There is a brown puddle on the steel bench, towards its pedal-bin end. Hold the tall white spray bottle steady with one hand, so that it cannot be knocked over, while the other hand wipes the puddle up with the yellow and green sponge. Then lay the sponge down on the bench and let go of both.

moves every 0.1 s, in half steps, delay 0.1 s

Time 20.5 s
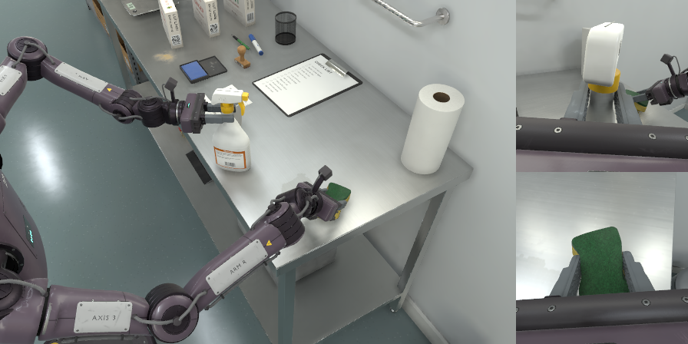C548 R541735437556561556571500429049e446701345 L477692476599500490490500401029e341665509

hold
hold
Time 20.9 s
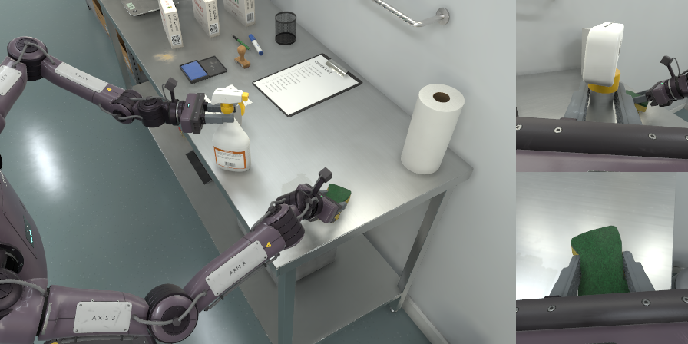C548 R541736437556561556571500429049e446702345 L477692476599500490490500401029e341665509

R497502496500500500540
R497502496500500500540
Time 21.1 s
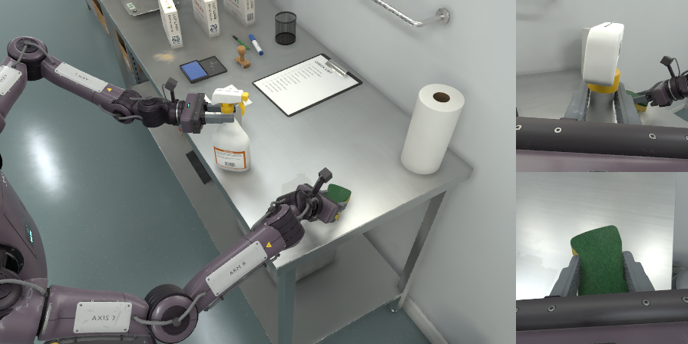C548 R541736437556561556571500429049e446702345 L477692476600500490490500400029e341665509

R497502496498500500540
R497500496498500500540
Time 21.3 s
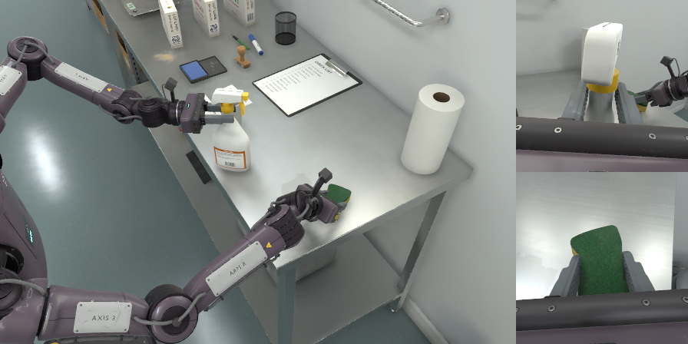C548 R541736436556561556571500429053e446702345 L477692476599500490490500401040e341665509

R498498498500500500540
R498498498500500500529
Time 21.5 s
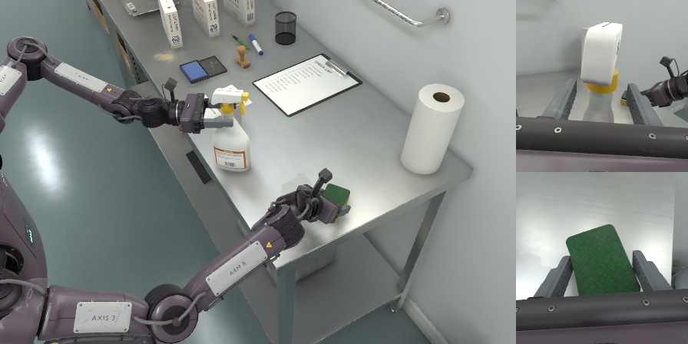C548 R541737436556562556571500429081e446702345 L477692476599500490490500401069e341665509

hold
hold
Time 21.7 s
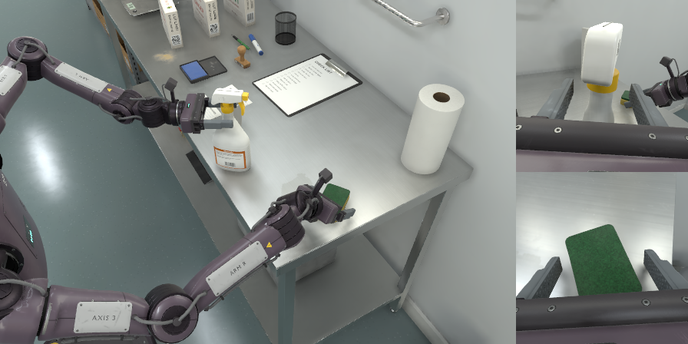C548 R541737436556562555571500429103e446702345 L477692476599500490490500401069e341665509

hold
R498492498 L496500499
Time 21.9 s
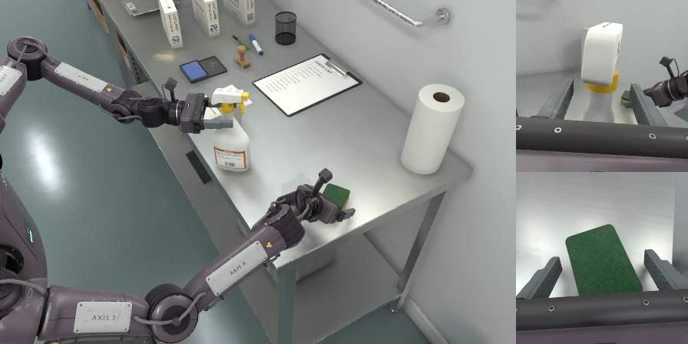C548 R541737436556562555571500429103e446702345 L477692476599500490490500401069e341665509

R496486497 L488500500
R491476493 L476498501
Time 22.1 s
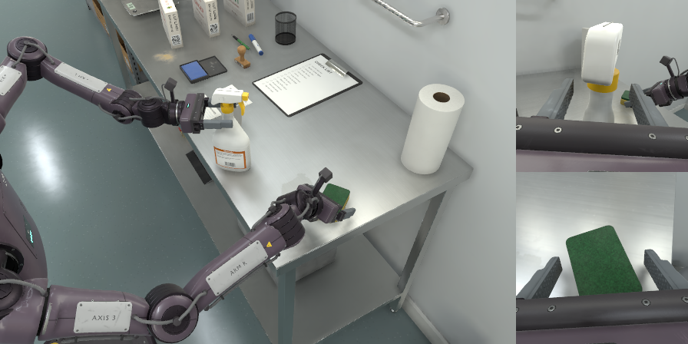C548 R541736436556562556571500429103e446702345 L477692476599500490490500401069e341665509

R488464487 L464496501
R484450484 L454498500
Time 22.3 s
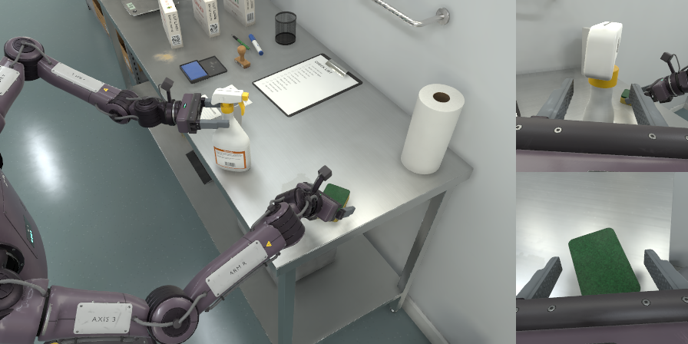C548 R540733436556562555571499429103e446702344 L474692477600500490490500400069e339665509

R479438481 L444498504
R477432477 L434498505
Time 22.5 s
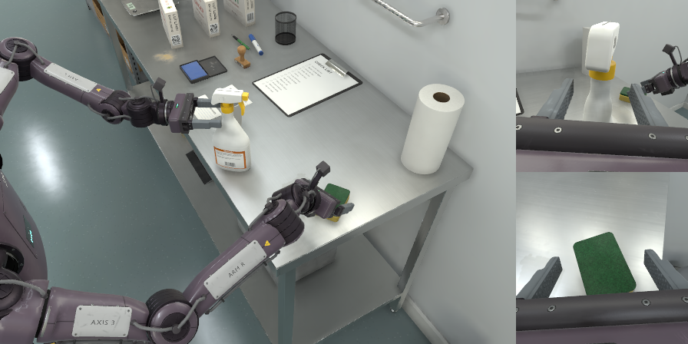C548 R538727434556562555571500429103e446702342 L468692477599500490490500401069e334665510

R474426475 L430500505
R476430475 L432500503
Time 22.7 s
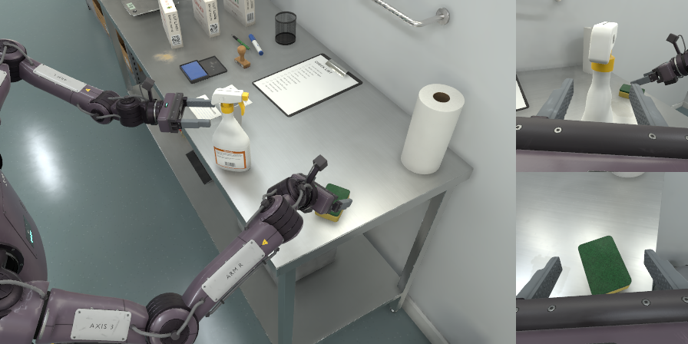C548 R536719431556562555571499429103e447701340 L461692478600500490490500400069e326666510

R479438477 L440498502
R481452480 L454498502
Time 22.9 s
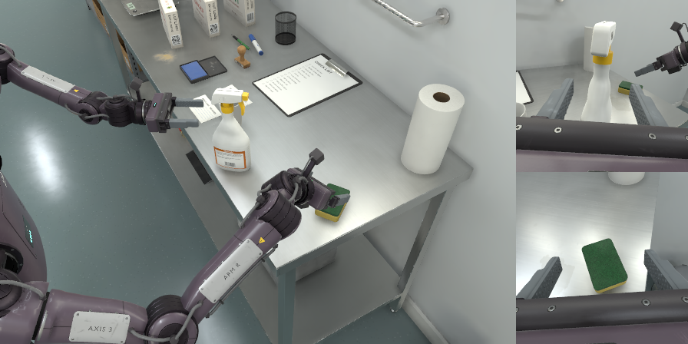C548 R533712429556562555571499429103e447700338 L453692479600500490490500400069e318667509

R488466485 L468500502
R493482493 L482500498
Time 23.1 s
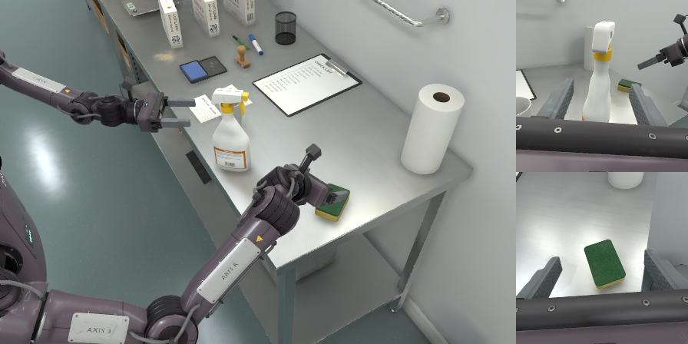C548 R531707427556562555571499429103e448699337 L449692479600500490490500400069e312668508

R497492496
L498498498
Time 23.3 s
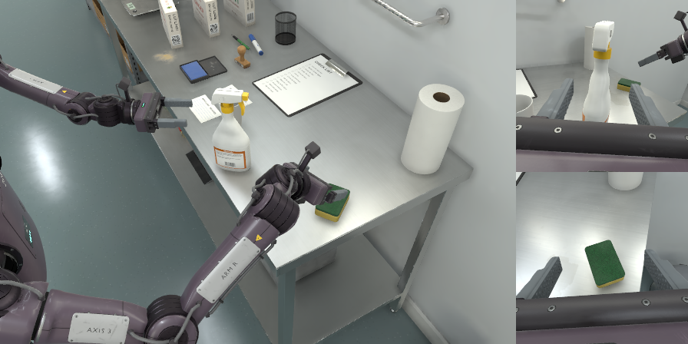C548 R531706427556562555571500429103e448699337 L447692479599500490490500401069e309669508

hold
hold
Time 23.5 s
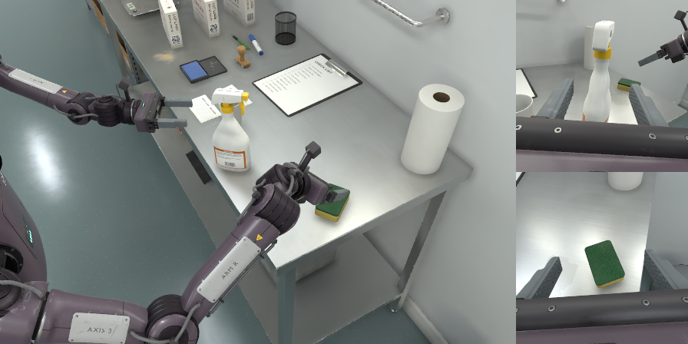C548 R531706427556562555571500429103e448699337 L448692479599500490490500401069e309669508

hold
hold
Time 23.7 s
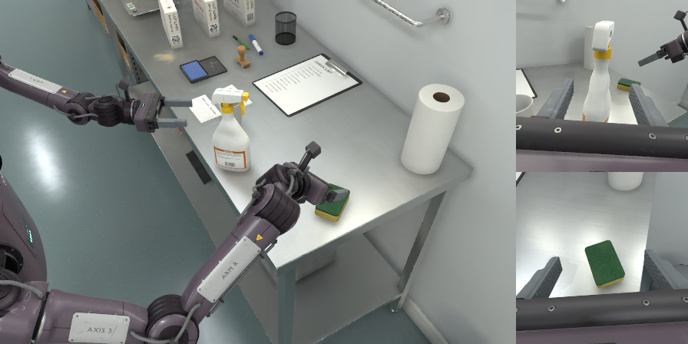C548 R531705427556562555571500429103e448699337 L447692479599500490490500401069e309669508

hold
hold
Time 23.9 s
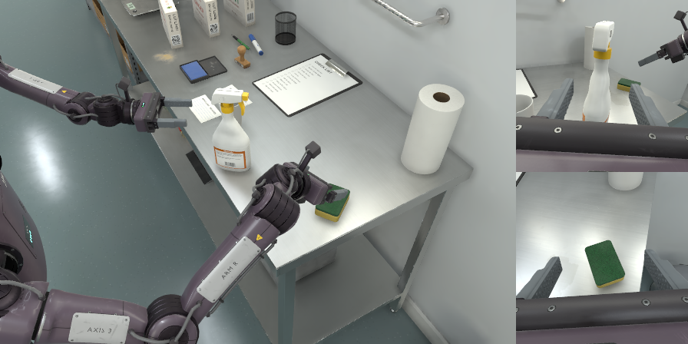C548 R531705427556562555571500429103e448699337 L447692479599500490490500401069e309669508

hold
hold
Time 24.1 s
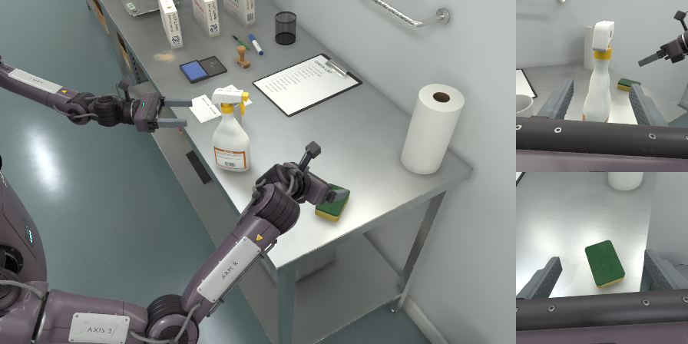C548 R531705427556562555571500429103e448699337 L448692479599500490490500401069e309669508

hold
hold
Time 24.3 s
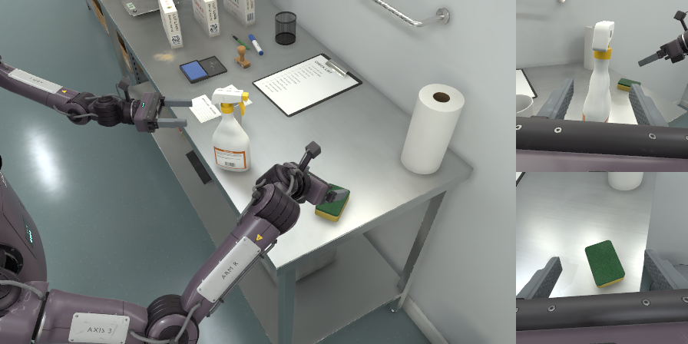C548 R531705427556562555571500429103e448699337 L447692479599500490490500401069e309669508

hold
hold
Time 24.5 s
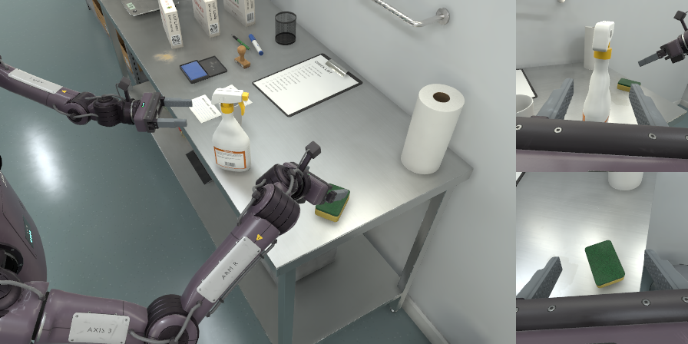C548 R531705427556562555571500429103e448699337 L447692479599500490490500401069e309669508

hold
hold
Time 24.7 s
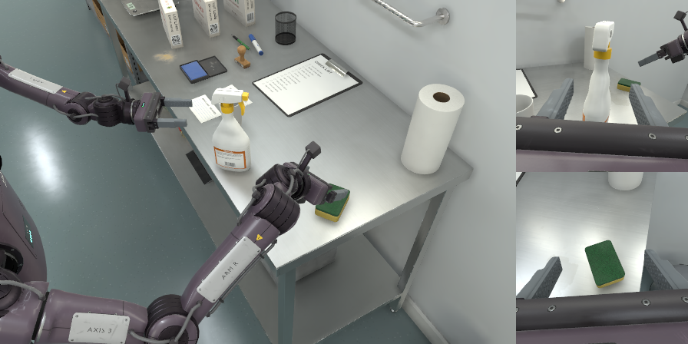C548 R531705427556562555571500429103e448699337 L448692479599500490490500401069e309669508

hold
hold
